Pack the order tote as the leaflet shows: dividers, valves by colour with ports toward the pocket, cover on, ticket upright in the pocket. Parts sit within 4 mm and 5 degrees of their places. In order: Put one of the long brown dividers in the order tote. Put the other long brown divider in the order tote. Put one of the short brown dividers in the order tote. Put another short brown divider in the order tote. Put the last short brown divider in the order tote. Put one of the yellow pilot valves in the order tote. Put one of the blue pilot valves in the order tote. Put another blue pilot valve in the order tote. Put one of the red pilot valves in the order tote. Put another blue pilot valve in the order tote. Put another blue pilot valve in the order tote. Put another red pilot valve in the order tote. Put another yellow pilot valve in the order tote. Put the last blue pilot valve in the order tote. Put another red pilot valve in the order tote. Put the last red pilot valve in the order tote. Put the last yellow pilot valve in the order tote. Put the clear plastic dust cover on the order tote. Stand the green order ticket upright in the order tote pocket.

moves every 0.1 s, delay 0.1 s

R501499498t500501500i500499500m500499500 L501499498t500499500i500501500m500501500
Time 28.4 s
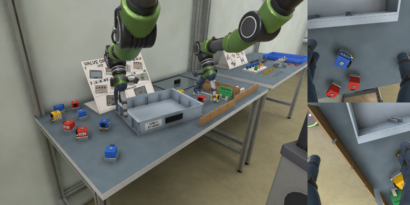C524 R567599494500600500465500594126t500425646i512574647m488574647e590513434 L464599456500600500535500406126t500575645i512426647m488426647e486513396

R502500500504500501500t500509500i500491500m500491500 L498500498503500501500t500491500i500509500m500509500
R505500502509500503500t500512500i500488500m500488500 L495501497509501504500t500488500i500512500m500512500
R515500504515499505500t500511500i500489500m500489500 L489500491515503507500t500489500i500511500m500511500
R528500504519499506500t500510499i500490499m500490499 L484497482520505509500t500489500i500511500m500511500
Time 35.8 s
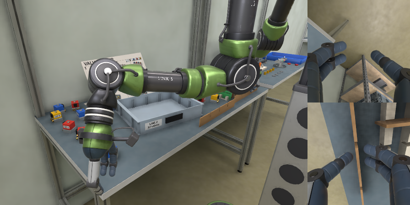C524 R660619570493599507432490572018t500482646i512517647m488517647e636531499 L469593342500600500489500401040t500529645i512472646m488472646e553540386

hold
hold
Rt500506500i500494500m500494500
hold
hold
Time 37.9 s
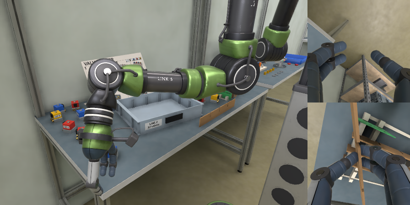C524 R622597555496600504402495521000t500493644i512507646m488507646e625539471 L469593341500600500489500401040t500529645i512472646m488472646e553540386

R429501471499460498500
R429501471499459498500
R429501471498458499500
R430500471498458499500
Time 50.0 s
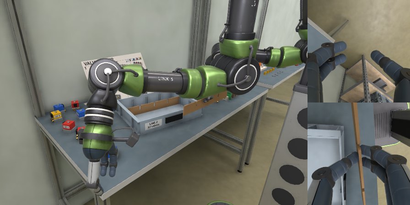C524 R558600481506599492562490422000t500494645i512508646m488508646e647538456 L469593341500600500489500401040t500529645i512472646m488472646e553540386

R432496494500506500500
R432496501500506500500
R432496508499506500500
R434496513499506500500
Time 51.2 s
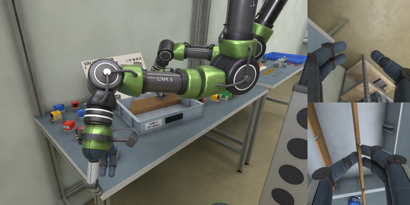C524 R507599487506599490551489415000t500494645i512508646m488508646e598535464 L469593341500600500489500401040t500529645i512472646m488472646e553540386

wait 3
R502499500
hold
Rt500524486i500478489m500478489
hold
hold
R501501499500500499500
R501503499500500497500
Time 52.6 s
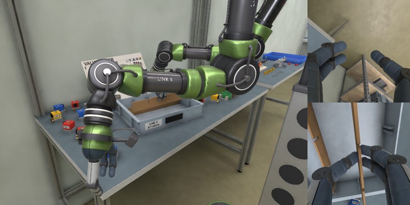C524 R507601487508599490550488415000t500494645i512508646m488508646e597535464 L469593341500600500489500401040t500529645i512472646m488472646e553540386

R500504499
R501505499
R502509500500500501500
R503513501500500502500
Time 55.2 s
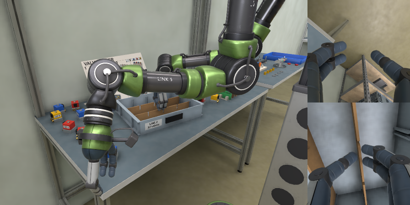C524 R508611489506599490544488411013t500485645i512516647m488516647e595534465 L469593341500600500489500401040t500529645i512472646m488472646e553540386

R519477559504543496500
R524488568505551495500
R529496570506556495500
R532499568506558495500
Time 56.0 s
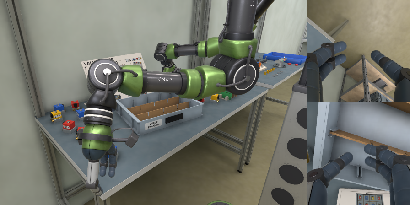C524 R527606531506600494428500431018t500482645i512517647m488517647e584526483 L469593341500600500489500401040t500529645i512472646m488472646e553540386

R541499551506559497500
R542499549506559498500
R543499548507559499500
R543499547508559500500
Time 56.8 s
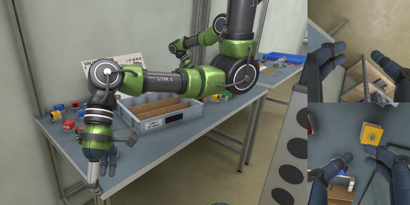C524 R555606565502600505421498561018t500482645i512517647m488517647e589515510 L469593341500600500489500401040t500529645i512472646m488472646e553540386

R555499536506559504500
R560499531505559503500
R566499525502559502500
R570499519501558502500
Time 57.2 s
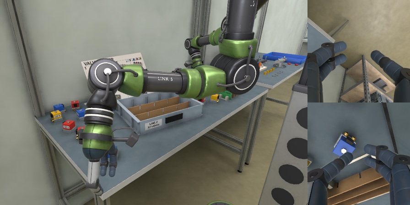C524 R575606577504599510480491598018t500482645i512517647m488517647e603518515 L469593342500600500489500401040t500529645i512472646m488472646e553540386

R574499514500557502500
R576499510500555502500
R574499509501550502500
R569499509502543502500
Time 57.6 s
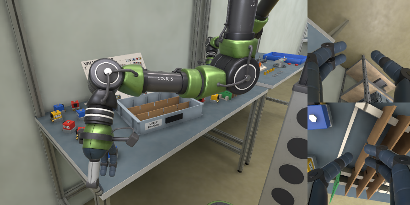C524 R601606581507600506545491589018t500482645i512517647m488517647e619524512 L469593342500600500489500401040t500529645i512472646m488472646e553540386

R556499507502533502500
R542499505502524501500
R524500502
R511500501501506500500
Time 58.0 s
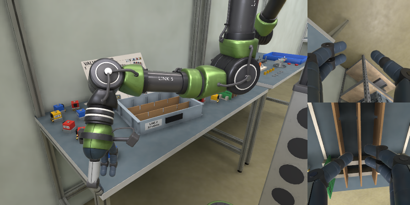C524 R617606583507600506571491570018t500482645i512517647m488517647e627526509 L470593342500600500489500401040t500529645i512472646m488472646e553540386

hold
hold
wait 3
R500499499
hold
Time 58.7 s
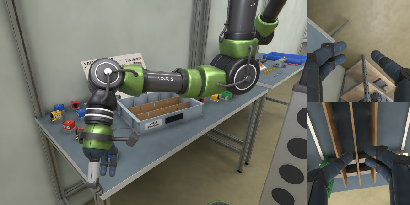C524 R618606584507600506572491568018t500482645i512517647m488517647e628526509 L469593342500600500489500401040t500529645i512472646m488472646e553540386

R499498499
hold
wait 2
R501505497
R502511496501500500500
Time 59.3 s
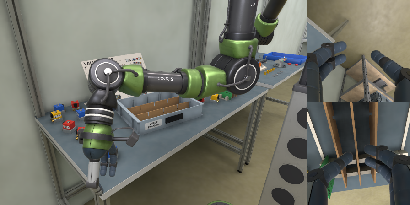C524 R617605584507600506572491568018t500482645i512517647m488517647e628526509 L469593342500600500489500401040t500529645i512472646m488472646e553540386

R502517496
R501520497
R500521499
R500520499
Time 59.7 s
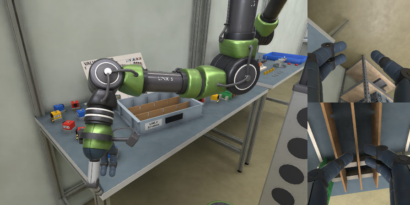C524 R618613583507600507572490568018t500482645i512517647m488517647e628526510 L469593342500600500489500401040t500529645i512472646m488472646e553540386

R500516499
R501512498
R501507499
hold
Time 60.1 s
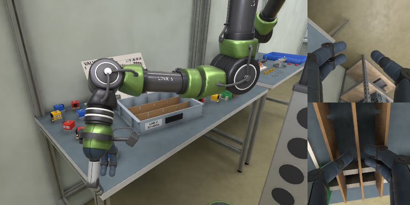C524 R618617583507600507572490568018t500482645i512517647m488517647e628524513 L469593342500600500489500401040t500529645i512472646m488472646e553540386

hold
R500499499
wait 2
Rt500505500i500495500m500495500
hold
Rt500505500i500494500m500494500
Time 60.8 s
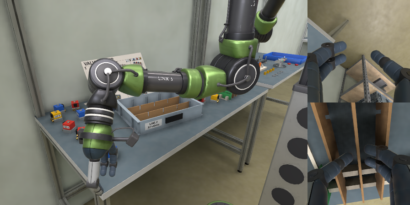C524 R618618583507600507572490568012t500485645i512514647m488514647e628524513 L469593342500600500489500401040t500529645i512472646m488472646e553540386

Rt500505500i500494500m500494500
Rt500505500i500494500m500494500
Rt500505500i500494500m500494500
Rt500505500i500494500m500495500
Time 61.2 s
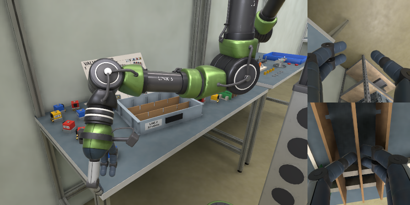C524 R618618583507600507572490568002t500489646i512509647m488509647e628524513 L469593342500600500489500401040t500529645i512472646m488472646e553540386

Rt500505498i500495498m500495498
Rt500515492i500488494m500488494
Rt500524485i500481489m500481489
R500492499t500525484i500480489m500480489
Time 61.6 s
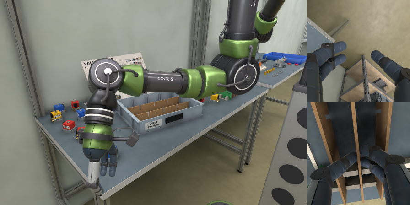C524 R618618583507600507572490568000t500492645i512507647m488507647e628524513 L469593342500600500489500401040t500529645i512472646m488472646e553540386

R500480499t500525485i500479489m500479489
R499462498
R495444495
R484443485500501500500
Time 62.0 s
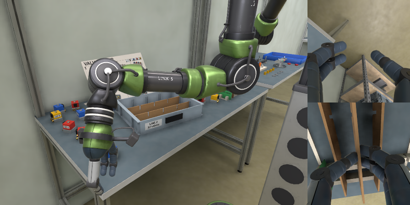C524 R617607583507600507572490568000t500492644i512507647m488507647e628527507 L469593342500600500489500401040t500529645i512472646m488472646e553540386

R467458471500502500500
R452477459499503500500
R443491452499503500500
R440497450499503500500
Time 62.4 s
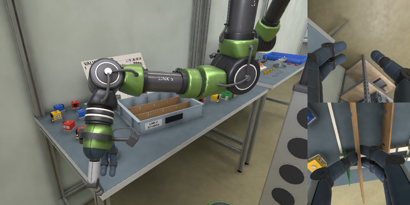C524 R603596571507599507574490566000t500492644i512507647m488507647e624534494 L469593342500600500489500401040t500529645i512472646m488472646e553540386

R439500449500503500500
R440501450500504501500
R440501450500504501500
R441501450499504501500
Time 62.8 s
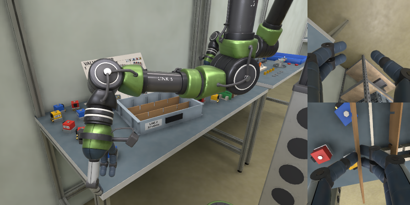C524 R582597554508599507577489563000t500492644i512507647m488507647e621537481 L469593341500600500489500401040t500529645i512472646m488472646e553540386

R441501450499504501500
R441501450500504501500
R440501451500504501500
R440501450500504501500
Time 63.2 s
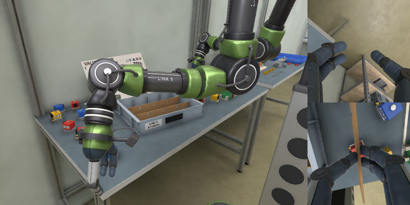C524 R561597538509599506580489559000t500492644i512507647m488507647e619539473 L469593341500600500489500401040t500529645i512472646m488472646e553540386

R440501451499504501500
R440501451500504501500
R440500451500504501500
R440500451500504501500t500524486i500478488m500478488
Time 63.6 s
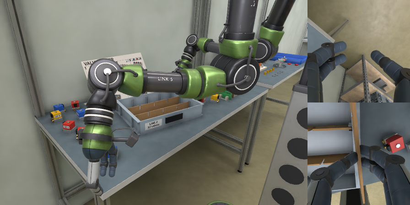C524 R540598521509599506583489555000t500492644i512507647m488507647e615538471 L469593341500600500489500401040t500529645i512472646m488472646e553540386

R440500451
R442501452499503501500
R445501454
R452500461500502502500
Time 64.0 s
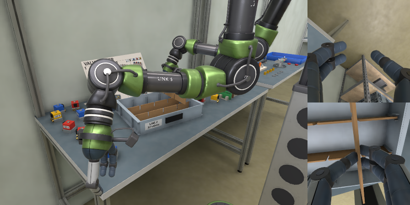C524 R519598504509599505585489552000t500492644i512507647m488507647e606537471 L469593341500600500489500401040t500529645i512472646m488472646e553540386

R463500469500502502500
R476499479
R488499489
hold
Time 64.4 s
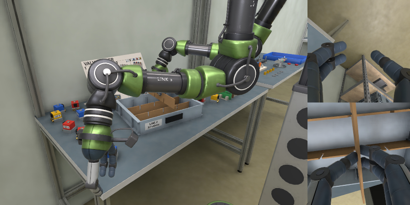C524 R508598496508600505586490551000t500492644i512507647m488507647e600535471 L469593341500600500489500401040t500529645i512472646m488472646e553540386

hold
hold
hold
hold
hold
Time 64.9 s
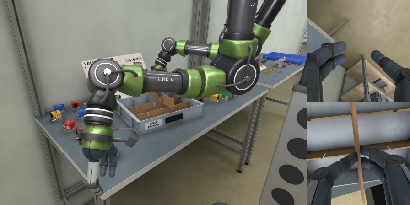C524 R508598496508600505586491551000t500492644i512507647m488507647e599535471 L469593341500600500489500401040t500529645i512472646m488472646e553540386

hold
R502499501
hold
hold
hold
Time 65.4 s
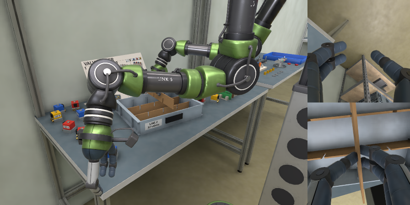C524 R508598496508600505586491551000t500492644i512507647m488507647e600535471 L469593341500600500489500401040t500529645i512472646m488472646e553540386

R501501498503500498500
R501503497505500497500
R501506497505500497500
R501507498
R502507498t500523487
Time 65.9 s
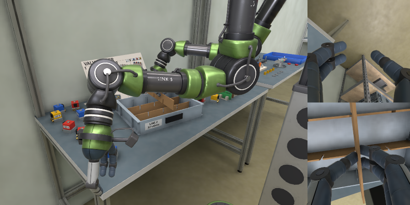C524 R508600495511599509585486550000t500492644i512507647m488507647e599535470 L469593341500600500489500401040t500529645i512472646m488472646e553540386

R502505498
R503505499
R502506499
R501509500499500499500
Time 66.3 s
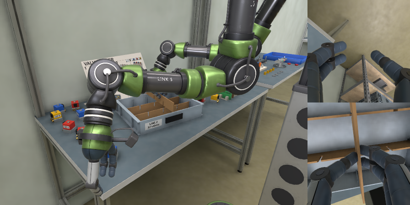C524 R509602495511599510585485550000t500492644i512507647m488507647e599535470 L469593341500600500489500401040t500529645i512472646m488472646e553540386

R500512501
R500517502
R501521501499500500500
R502524500
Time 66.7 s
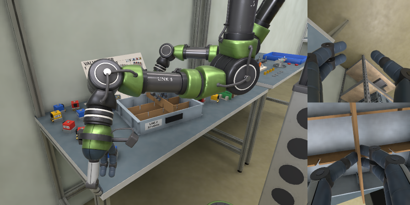C524 R508607495512599509585485550000t500492644i512507647m488507647e597534471 L469593341500600500489500401040t500529645i512472646m488472646e553540386

R502524500
R502521500
R501518500
R501513500
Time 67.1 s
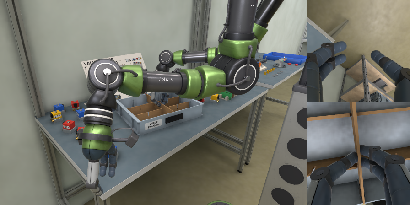C524 R509615495513599508585485550000t500492644i512507647m488507647e595533472 L469593341500600500489500401040t500529645i512472646m488472646e553540386

R501509500
hold
R501501500
hold
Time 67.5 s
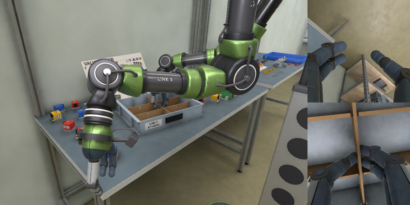C524 R508618495512599508585485550000t500492644i512507647m488507647e594533472 L469593341500600500489500401040t500529645i512472646m488472646e553540386

hold
Rt500512495i500488495m500488495
R501499500t500499500i500499500m500499500
Rt500499500i500501500m500501500
R502496500t500498500i500503500m500503500
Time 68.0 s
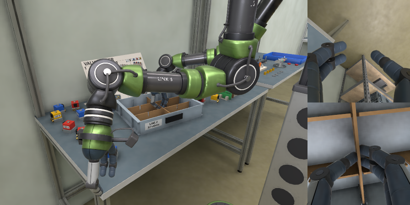C524 R508618495512599508585485550001t500490645i512508647m488508647e594533472 L469593341500600500489500401040t500529645i512472646m488472646e553540386

R502486500t500497499i500504499m500504499
R505474503t500492499i500509499m500509499
R517467513500499500500t500492500
R532467525499498500500t500495501i500506500m500506500
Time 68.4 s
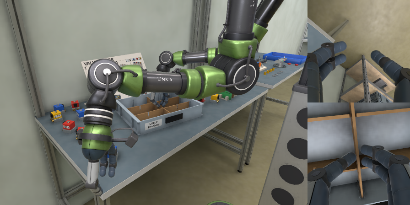C524 R510611497512599508585485551014t500484644i512515646m488515646e597534471 L469593341500600500489500401040t500529645i512472646m488472646e553540386

R546476536499497500500
R554488543499497500500
R559496546499497500500
R559500547499497500500
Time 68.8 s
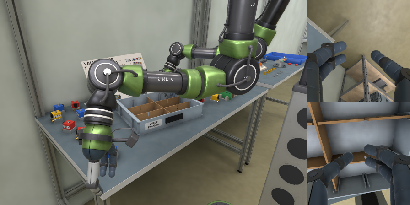C524 R527605510511599507583487554018t500482645i512517646m488517646e609537471 L469593341500600500489500401040t500529645i512472646m488472646e553540386

R559500547500496500500
R559500547500496500500
R559500547500496500500
R559500547500496500500
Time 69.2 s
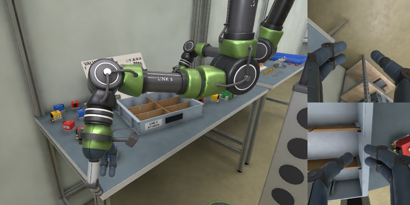C524 R547605526510599507581488558018t500482645i512517646m488517646e616539471 L469593341500600500489500401040t500529645i512472646m488472646e553540386

R559500547500496500500
R559500547500496500500
R559500547499496500500
R559500548499496500500
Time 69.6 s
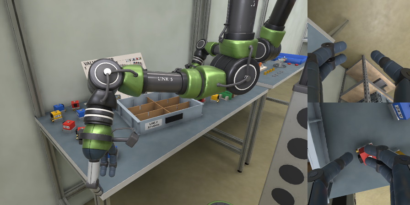C524 R567605542508599507578489562018t500482645i512517646m488517646e619538475 L469593341500600500489500401040t500529645i512472646m488472646e553540386

R559500548500496500500
R559500548500496500500
R559500547500496499500
R558499547500496499500
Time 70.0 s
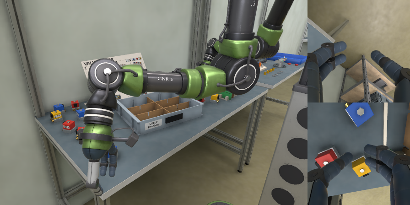C524 R587605558507600506575491565018t500482645i512517646m488517646e621536484 L469593341500600500489500401040t500529645i512472646m488472646e553540386

R556499544
R551499541500498500500
R542499533500498500500
R531499525
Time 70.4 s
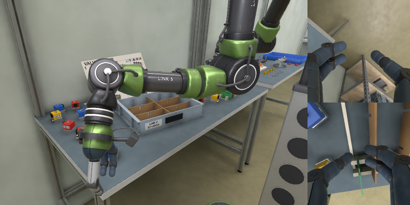C524 R605606573507600506573491568018t500482645i512517646m488517646e624532497 L469593342500600500489500401040t500529645i512472646m488472646e553540386

R518499514
R509499506
hold
hold
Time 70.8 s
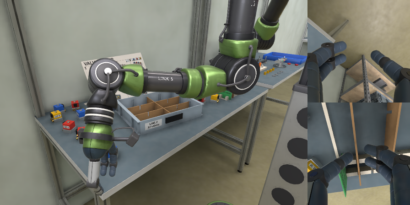C524 R610606577507600506572491568018t500482645i512517646m488517646e625531501 L469593342500600500489500401040t500529645i512472646m488472646e553540386

hold
hold
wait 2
R499499499
hold
